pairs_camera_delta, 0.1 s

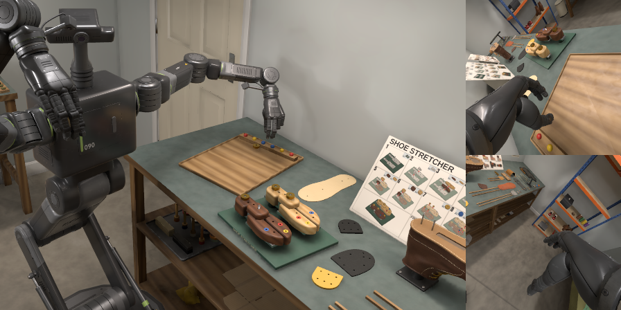R -342 -67 1022, -6 88 47, 74 36 -58, 96, tips 15 -12 123, 21 106 124, 4 106 125, -13 107 122, -28 104 102. L 141 -89 2034, -6 88 47, -21 -47 86, 38, tips 15 -20 125, 24 -73 125, 7 -73 126, -10 -40 66, -22 -39 59. Base. Camera 1022, 6 -88 -47

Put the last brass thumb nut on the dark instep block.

R: position x=+0 y=+0 z=+0 rotation rx=+0.1 ry=+0.0 rz=+0.1 | L: position x=-11 y=-26 z=+65 rotation rx=+1.0 ry=-10.7 rz=-5.4 grip=-1 thumb thumb_x=+0 thumb_y=+0 thumb_z=+0 middle middle_x=-1 middle_y=+0 middle_z=+0 ring ring_x=+0 ring_y=+0 ring_z=+0 little little_x=+1 little_y=-1 little_z=-1 | base forward=+0 left=+0 turn_left=+0.0
